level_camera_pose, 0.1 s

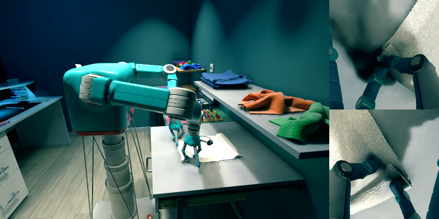R 116 520 751, -8 100 -1, -97 -8 -23, 26, tips 0 -20 123, 94 0 111, 0 20 123, -93 0 111. L 67 532 965, 17 99 1, 98 -17 -14, 1, tips 0 13 122, 85 0 118, 0 -1 124, -85 0 118. Base. Camera 1298, -1 33 94, 100 3 0
R529630438492600499403492477026t500500500i500500500m500500500r500500500 L517633491517599501598483486001t500500500i500500500m500500500r500500500 B500500500

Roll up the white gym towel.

R529627438501600500403501477025t500501500i503500497r498500498 L517634491516599501598484486000t500474480i501500499m500537460
